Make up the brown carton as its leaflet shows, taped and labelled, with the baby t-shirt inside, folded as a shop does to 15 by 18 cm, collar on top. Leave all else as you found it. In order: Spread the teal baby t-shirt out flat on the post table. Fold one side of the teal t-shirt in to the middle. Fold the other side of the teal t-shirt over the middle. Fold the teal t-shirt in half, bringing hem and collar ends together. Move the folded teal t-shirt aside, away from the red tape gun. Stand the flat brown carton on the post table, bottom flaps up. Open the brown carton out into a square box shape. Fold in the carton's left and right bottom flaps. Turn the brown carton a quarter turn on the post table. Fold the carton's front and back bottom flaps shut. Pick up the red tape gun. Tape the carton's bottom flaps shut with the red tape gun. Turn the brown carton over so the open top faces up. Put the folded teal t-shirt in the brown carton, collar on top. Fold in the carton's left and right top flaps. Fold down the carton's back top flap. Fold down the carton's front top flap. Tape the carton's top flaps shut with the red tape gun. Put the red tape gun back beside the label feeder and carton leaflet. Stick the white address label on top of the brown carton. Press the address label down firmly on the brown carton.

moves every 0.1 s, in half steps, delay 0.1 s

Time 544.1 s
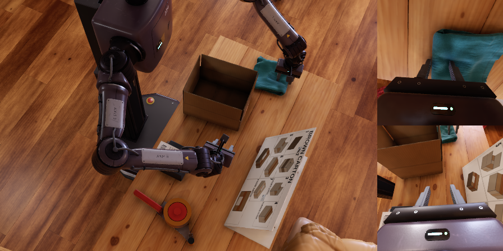C565 R539860398529571565591500459050e448775355 L613904495500600500405499531040e559792528

hold
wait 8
L499500503
hold
L499502503
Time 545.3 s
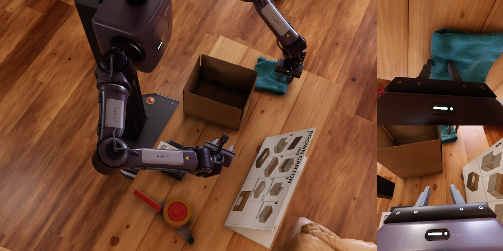C565 R539860398529571565591500459050e448775355 L613903495500600500405500531040e559792528

hold
L499502503
hold
hold
L499504503
hold
L499502503
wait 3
L499504503
hold
L499502503
hold
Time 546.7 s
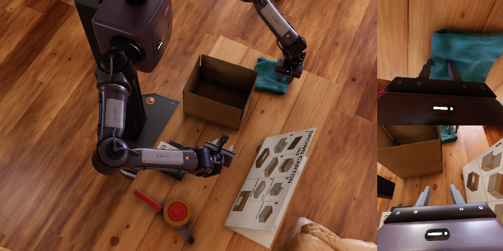C565 R539860398529571565591500459050e448775355 L613904495500600500405500531040e559792528

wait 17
L499504503
hold
L499502503
hold
hold
L499502503500500500493
hold
hold
L499504503497500499504
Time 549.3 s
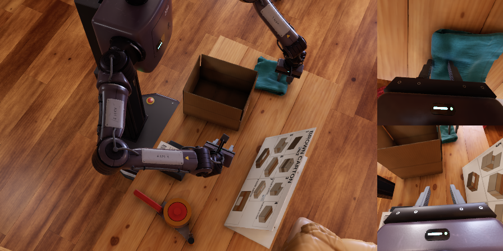C565 R539860398529571565591500459050e448775355 L613904495499600501405499531040e559792527

hold
L499502503
L499502503499500498494
L499504503
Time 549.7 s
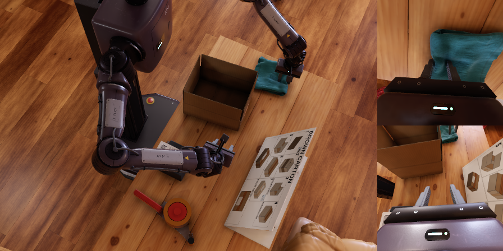C565 R539860398529571564591500459050e448775355 L613904495499600500405499531034e559792528

hold
L499504503500500500504
hold
hold
